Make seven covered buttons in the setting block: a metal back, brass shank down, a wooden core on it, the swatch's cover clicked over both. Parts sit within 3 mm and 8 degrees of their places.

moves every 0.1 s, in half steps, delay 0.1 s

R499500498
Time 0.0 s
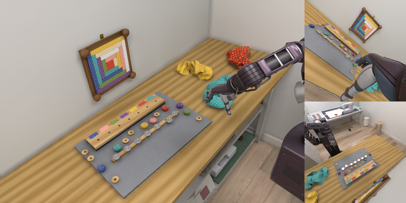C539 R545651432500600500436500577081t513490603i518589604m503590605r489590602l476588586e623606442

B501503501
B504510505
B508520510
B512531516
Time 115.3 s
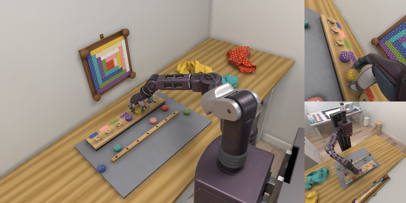C539 R461703493499600501402499522031t512517604i520559605m505561605r491536547l482535543e544649462

Rt502523494i499490498m500488496
Rt502524493m500487496
Ri498490498
R501512498t501518496i498492499m500490498
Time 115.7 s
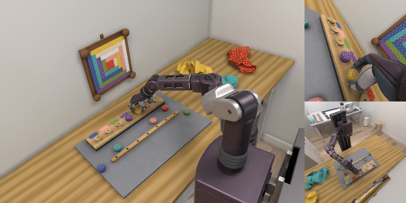C539 R461703493498600501402498522030t512517604i521559605m505561605r491536547l482535543e544650462

R501506498t500506499i499497499m500497499
R501500498t500499500i500501500m500501500
R501498498t500497500i501503500m500503500
R501492498t500495500i501505500m500505500
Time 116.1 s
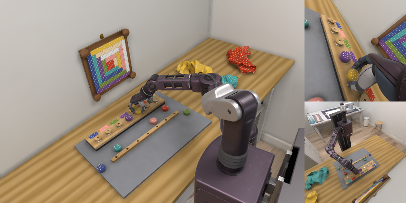C539 R461703492499600501402499522032t512516604i520560605m505562605r491536547l482535543e544649462

R501476498t500493500i500509500m500508500r500500503l501498502
R506462494t501495500i499507500m500505500r500499503l501498503
R529466478500496500500r500498506l500499505
R558480460500492500500r500500503l500499503e574482504
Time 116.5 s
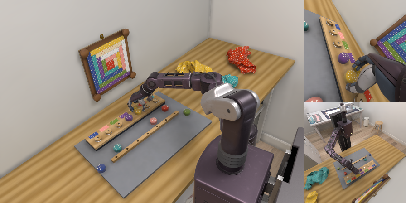C539 R461699492499600501402499522046t512510604i520568605m505569605r491535549l482533545e545648463

R577496448500490500500r500500503
R578512446500490500500r500500502l500500501
R560524456500490500500l500500501
R541530469498492499500r500500502l500500501
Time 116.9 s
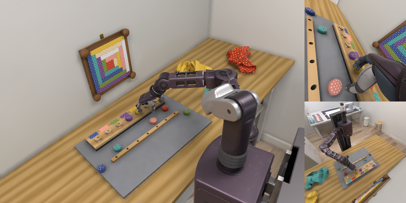C539 R474698484499600501401499516048t513509604i520569605m505569605r491534553l482533548e561646462

R520522482498494499500l501500501
Rr500500501l501500501
hold
Rl500500501
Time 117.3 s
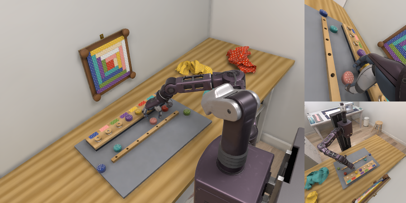C539 R480702480499600501401499511048t513509604i520569605m505569605r491534555l482533549e567647462

hold
R500508500
R500522500
R500530500
R499528497
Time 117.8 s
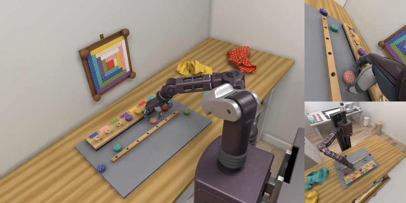C539 R480705480499600500401499512048t513509604i520569605m505569605r491534555l482533550e566648462

R499520497
hold
hold
hold
